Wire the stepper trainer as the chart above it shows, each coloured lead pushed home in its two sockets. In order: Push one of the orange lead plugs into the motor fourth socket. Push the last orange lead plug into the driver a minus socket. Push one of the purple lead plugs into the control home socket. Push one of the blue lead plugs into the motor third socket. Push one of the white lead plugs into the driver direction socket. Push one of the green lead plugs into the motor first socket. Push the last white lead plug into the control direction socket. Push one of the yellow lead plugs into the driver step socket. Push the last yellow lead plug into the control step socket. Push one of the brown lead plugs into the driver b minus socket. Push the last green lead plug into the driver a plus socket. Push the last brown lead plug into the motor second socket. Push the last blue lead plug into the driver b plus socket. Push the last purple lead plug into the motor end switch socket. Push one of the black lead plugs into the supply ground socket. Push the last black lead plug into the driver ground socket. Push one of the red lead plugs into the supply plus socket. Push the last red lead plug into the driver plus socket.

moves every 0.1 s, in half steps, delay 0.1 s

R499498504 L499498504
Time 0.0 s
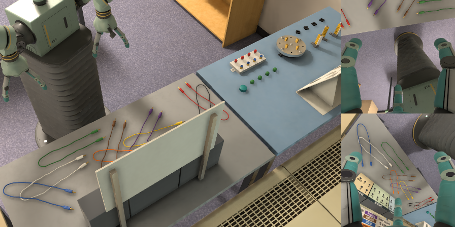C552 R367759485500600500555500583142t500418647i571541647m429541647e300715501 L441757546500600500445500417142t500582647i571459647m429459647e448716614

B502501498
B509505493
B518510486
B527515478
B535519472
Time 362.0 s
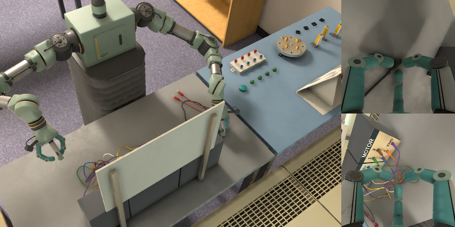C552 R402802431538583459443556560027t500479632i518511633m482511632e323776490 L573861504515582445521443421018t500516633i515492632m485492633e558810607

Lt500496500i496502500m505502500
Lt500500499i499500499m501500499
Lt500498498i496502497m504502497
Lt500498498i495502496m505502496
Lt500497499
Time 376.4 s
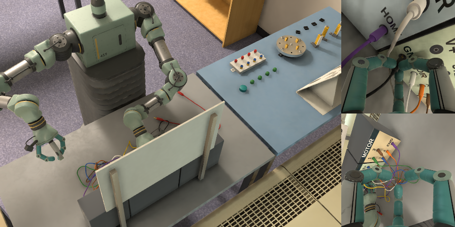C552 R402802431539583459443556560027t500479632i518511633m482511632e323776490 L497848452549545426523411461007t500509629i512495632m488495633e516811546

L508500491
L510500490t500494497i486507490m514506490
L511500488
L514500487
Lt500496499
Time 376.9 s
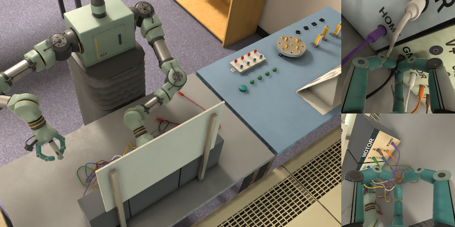C552 R402802431539583459443556560027t500479632i518511633m482511632e323776490 L497848451549545426523411461006t500508628i512495632m488495632e516810546

Li485507489m515506489
Lt500496500m515507489
Li484508489
Li484508488m516507488
hold
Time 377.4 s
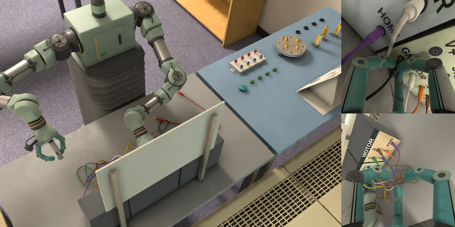C552 R402802431539583459443556560027t500479632i518511633m482511632e323776490 L498848451549546426523411461006t500507626i512494632m488495632e516810546

hold
L511502491
L512502489
hold
L512502489
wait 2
L514502487
L515502486
hold
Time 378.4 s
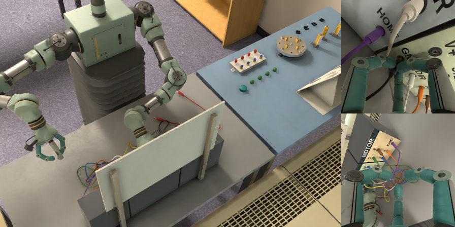C552 R402802431539583459443556560027t500479632i518511633m482511632e323776490 L498848450549546426523411461006t500506626i513494633m489494632e516809545

Lt500496501i483509487m516508487
hold
hold
L515504489m516509487
L516504487
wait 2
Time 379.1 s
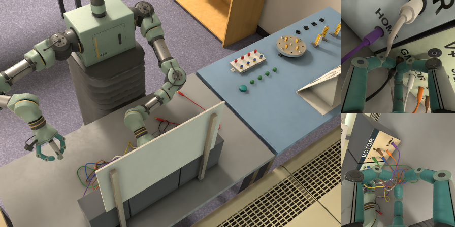C552 R402802432539583459443556560027t500479632i518511633m482511632e323776490 L498847450549546426523411460005t500505624i513493633m489494633e516809545

hold
hold
L507500497t500499504i484509488m515508488
L501498503t500505507i491504494m507503494
L501496503t500511508i500499498m499498498
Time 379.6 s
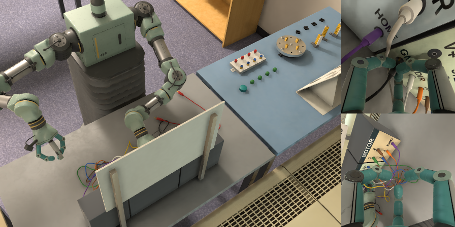C552 R402802431539583459443556560027t500479632i518511633m482511632e324776490 L498847450549546426523411460005t500505624i513493633m489494633e516809545

L499498504t500513509i503497500m496496500
L496496509t500512504i505495500m493494501
L491496516i505495501m494495501
L489496519t500505501i504496501m497498501
L489496519t500501500i503497501
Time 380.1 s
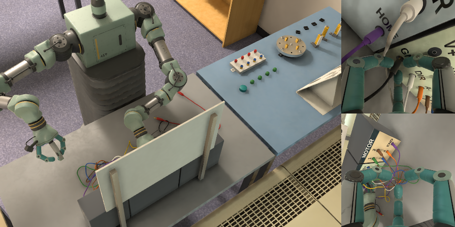C552 R402802431538583459443556560027t500479632i518511633m482511632e323776490 L497847451549545426523411461025t500521633i518490632m482489632e516810546

Lt500499500m501501500
hold
Li500500501
hold
L499498504i499501500
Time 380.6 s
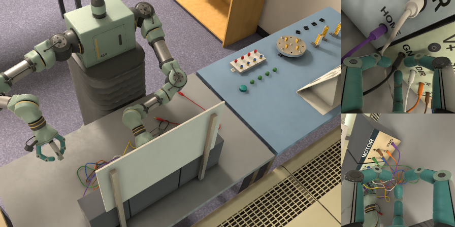C552 R402802431538583459443556560027t500479632i518511633m482511632e323776490 L496847453549545426523411461026t500520633i519488633m483490633e516811547

hold
Li499501500
Li499501500
L502498504i499501500
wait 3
L503500499
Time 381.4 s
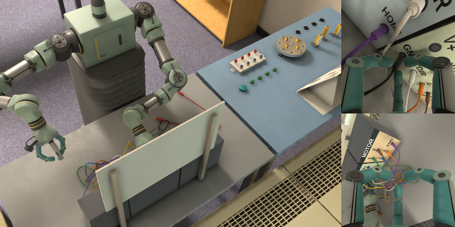C552 R402802431538583459443556560027t500479632i518511633m482511632e323776490 L496847453549545426523411461024t500520633i517490633m483490633e517811547

L505502496
L505502496
hold
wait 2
Lt500495500i495502500m504503500
hold
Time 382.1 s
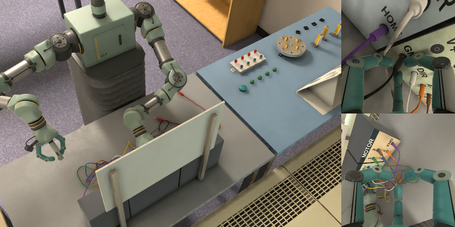C552 R402802431538583459443556560027t500479632i518511633m482511632e323776490 L497848452549545426523411461024t500520633i517491633m483490633e516811546

Lt500495500m504502500
Lt500496500i496502500m505502500
Lt500496500i496502500m505502500
Lt500498498i497501498m503502498
Lt500493495i490505493m509506493
